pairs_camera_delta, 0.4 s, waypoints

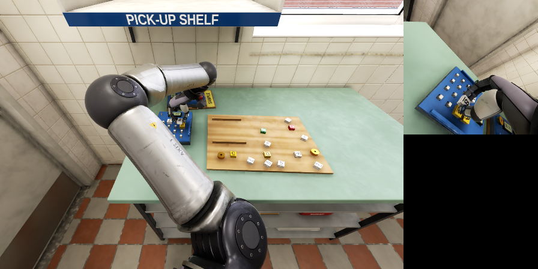R -85 -57 600, 1 71 71, -99 -8 9, 16, tips 12 24 104, 19 53 105, 5 52 105, -8 36 47. Base. Head -67 45. Camera 464, 0 -71 -70

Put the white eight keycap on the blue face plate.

position x=-54 y=+22 z=+11 rotation rx=-0.1 ry=-4.7 rz=-4.1 grip=-15 thumb thumb_x=+1 thumb_y=+10 thumb_z=-3 index index_x=-1 index_y=-4 index_z=-1 middle middle_x=+0 middle_y=-6 middle_z=-2 ring ring_x=+0 ring_y=+0 ring_z=+0
